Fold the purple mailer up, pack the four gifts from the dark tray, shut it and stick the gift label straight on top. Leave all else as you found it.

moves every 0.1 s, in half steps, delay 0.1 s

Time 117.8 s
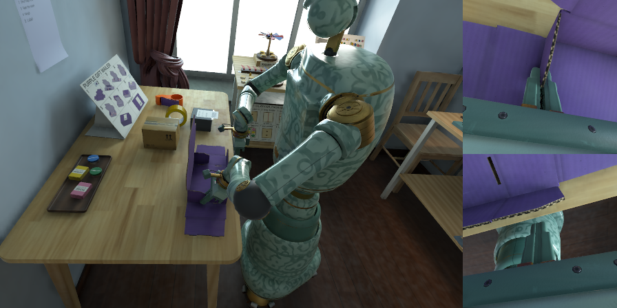C538 R525682483500600500499500600000e542624553 L493686414445584498497500600003e526608351

R445500520
R444498507
R446498492
R446498477
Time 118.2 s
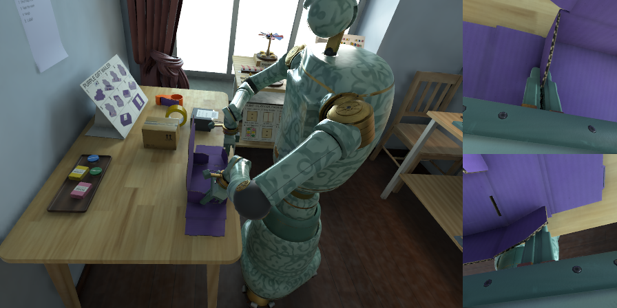C538 R514682484500600500499500600000e539622552 L493686414445584498497501600003e526608351

R451500462
R461498449 L503506499
R477498443
R491498443
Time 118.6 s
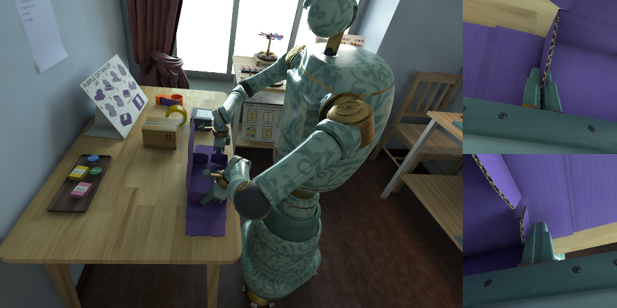C538 R505682475500600500499500600000e532624542 L493686414445584498497500600003e526608350

R504500446
R515500450
R524500458
R528500468
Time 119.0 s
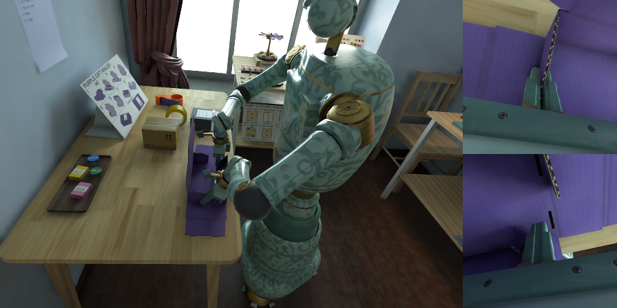C538 R508682464500600500499500600000e529626533 L493686414445584498497500600003e526608350

R526500478
R517500487
R509484494
R498446499
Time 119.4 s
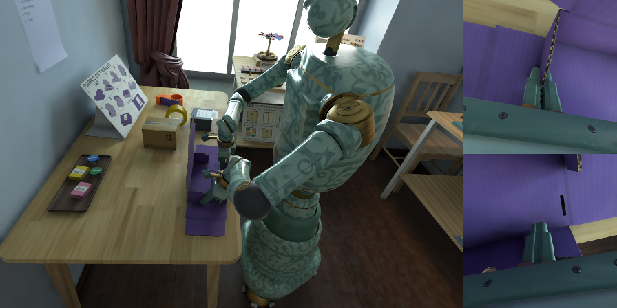C538 R512681461500600500499500600000e529627531 L493686414445584498497500600003e526608350

R485420512497502501500
R475422532492502502500
R471440553483502504500e516474572
R467460571477502507500
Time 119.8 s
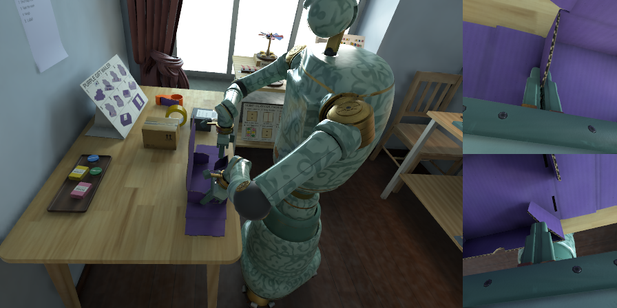C538 R507666467497600493500507600000e526620540 L493686414445584498497500600003e526608350

R465476582473502509500
R464484586472502511500
R464492586472504511500
R465504585472504511500
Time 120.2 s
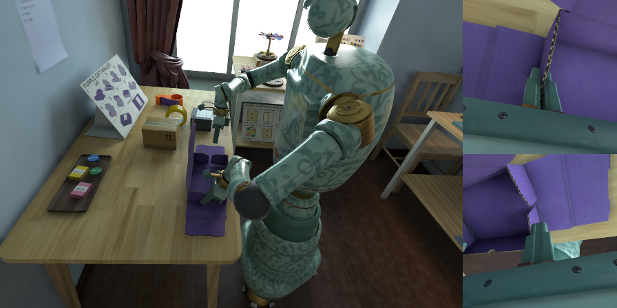C538 R500662485491596473501527596000e542615562 L493686414445584498497501600003e526608350

R467518583472502511500
R468526581474502512500
R471524569477502509500
R483512539487502506500
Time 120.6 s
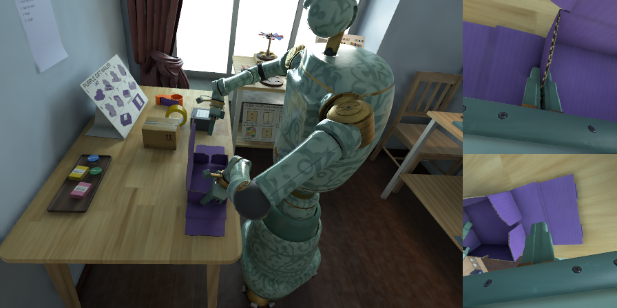C538 R493667501484588455500545589000e556609573 L493686414445584498497501600003e526608350

hold
hold
hold
hold
R487514532491500504500
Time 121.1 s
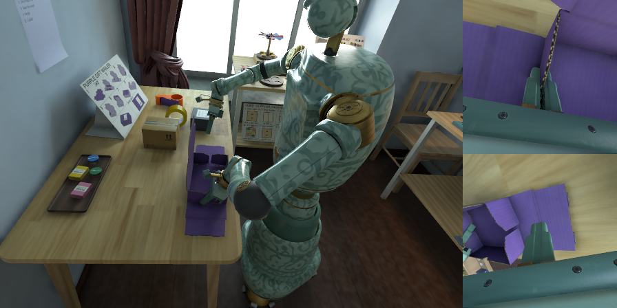C538 R492667503483587454501547588000e557608574 L493686414445584498497501600003e526608350

R476524561480502506500
R481518549484502506500
R493506519
hold
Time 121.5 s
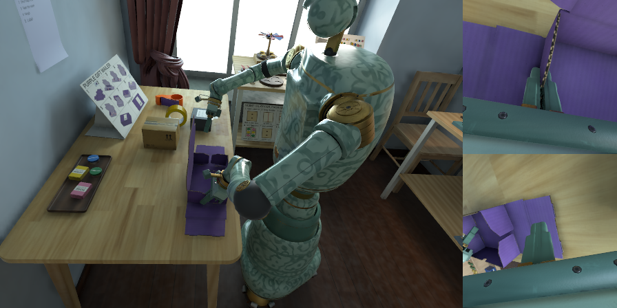C538 R489671511480581445499556583000e561607576 L493686414445584498497501600003e526608350

R501498498500502500500
hold
hold
R494500494500498500500 L501506498515500502500
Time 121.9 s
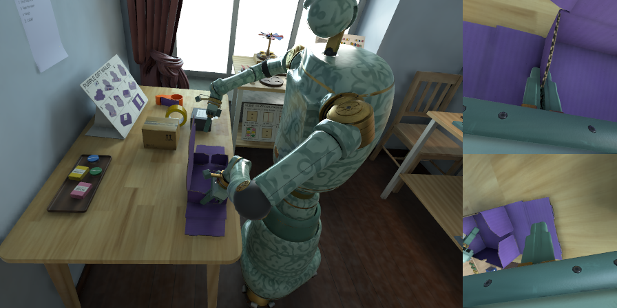C538 R489671511479581445500556583000e561607576 L493686414445584498497501600003e526608350

R489498491500496500500 L501504498527500503500
R494498491500496500500 L502504497532500501500
R498502492 L502502497531500500500
R501506477 L504502498521500501500
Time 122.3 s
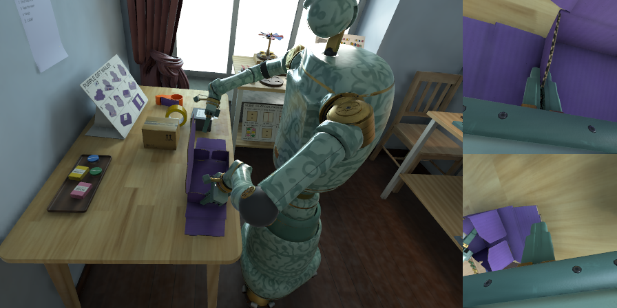C538 R488670510480581445498556583000e559608575 L493686413445582514497482598003e532607342

R500506462
R501496465504500500500
R501482472507500500500 L503504499499500502500
R502474478502500501500 L503504499493500500500e491500511
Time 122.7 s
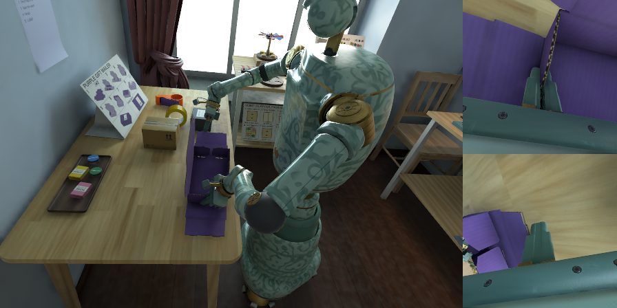C538 R487670504480582447498554584000e557611573 L493686413444581518497477597003e533607341

R502474475494500501500 L502506501487500501500e484502521
R501480472493500500500 L502506501481500500500
R501488465493500500510e496518488 L502506501478500501500
R505500465491500499509 L502508501477500499500
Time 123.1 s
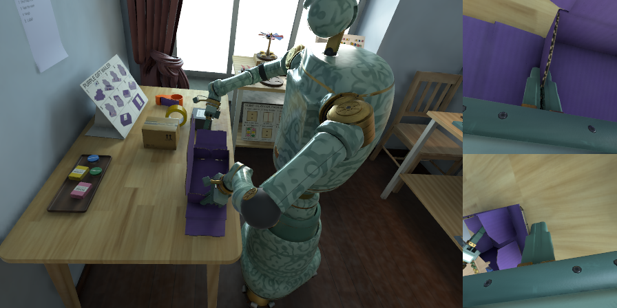C538 R488666498480581444498556583000e556612571 L493686413444583509497487599003e529607346

R510508466489500498526 L502508501477500499500
R508500460496500500500 L502508501484500499500
R506490454503500499533
R503490450504498500500
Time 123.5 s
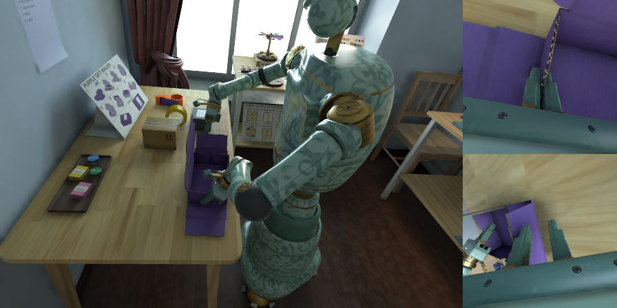C538 R489666490480578441498560580040e554616568 L493686414444583498498501600003e527608350

R500496451502498501518
R500504451498500499500
R501512453496500500513
R503526462496500500500
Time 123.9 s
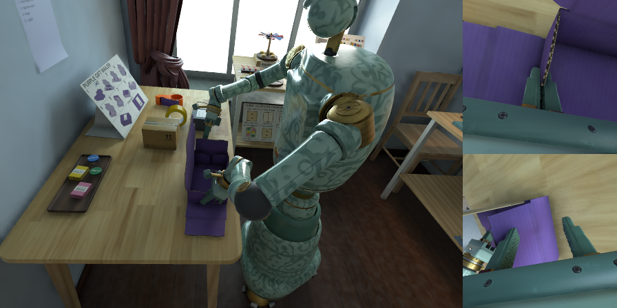C538 R489666480481579442498559581075e551621562 L493686414444583498498501600003e527608350

R502532471497500501482
R500524469507500500500
R501514465519500500478
R501506468529500499500
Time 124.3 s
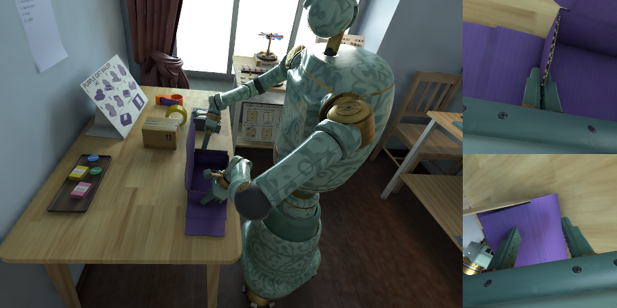C538 R490670472480580443498558581051e548625557 L493686414444583498498501600003e527608350

R501504477536500499500
R501506484539500501500
R500512488539500501500
R500520493538500500500
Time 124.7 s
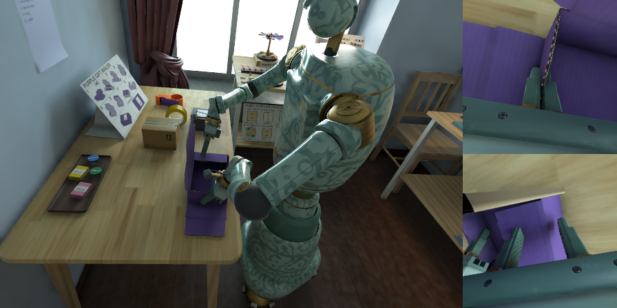C538 R490672468480591465498536593051e539626547 L493686414444583498498501600003e527608350

R499530497539500498494
R500534500540500500500
R499534502538500500489
R500534507525500502500
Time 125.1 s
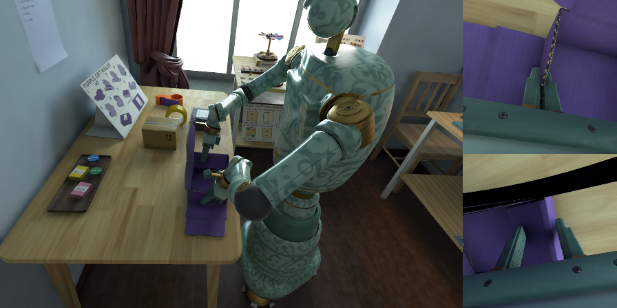C538 R490678468479597492498508600038e532628536 L493686414444583498498501600003e527608350

R499536509512500500492
R501532510
R500526507
R498514506
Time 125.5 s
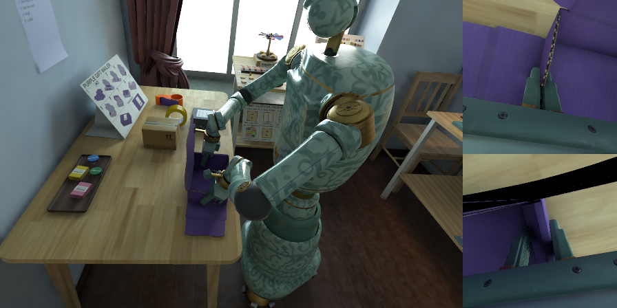C538 R490684469479598500498500600029e533629534 L493686414445583498498501600003e527608350

R498510506500500500495
R499508509
R498508511503500499490
R499506513503500499490
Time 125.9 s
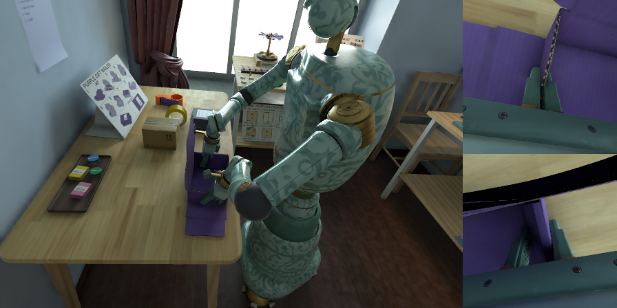C538 R490684469479598498498501600027e533629535 L493686414445583498498501600003e527608350

R498506518503500499490
R498504518504500500490
R498502515504500500490
R498502511504500500490
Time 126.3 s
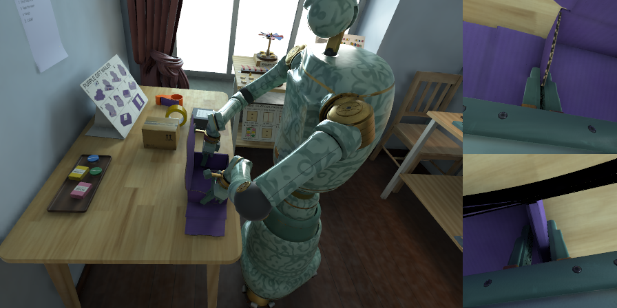C538 R490684470479598498498502600020e534629537 L494686414444583498498501600003e527608350

R499502509504500500491
R498504506504500500492
R498504506504500500492
R498504506504500500493
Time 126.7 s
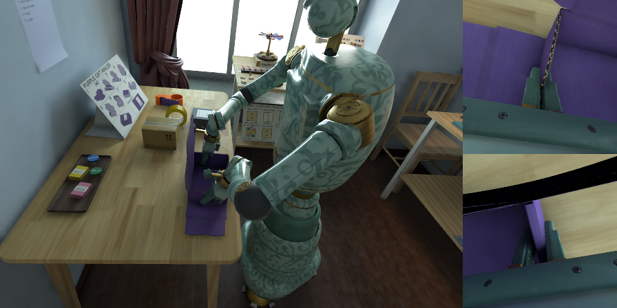C538 R490684471479598498498501600014e534629537 L494686414445583498498501600003e527608350

R499504502503500499495
R499504502501500498495
R500504500500500500495
R500504500500500500495
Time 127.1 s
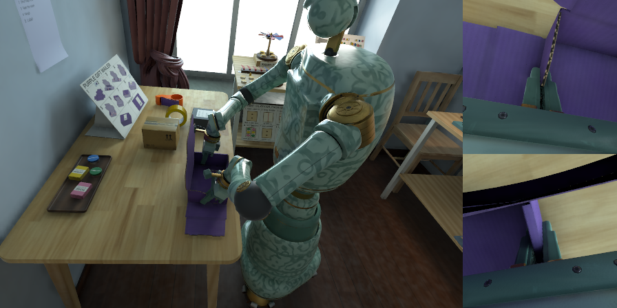C538 R490684471479598500498499600009e533629536 L494686414445583498498501600003e527608350

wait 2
R500508500498500499504
R500512500
R500514500
R500518500
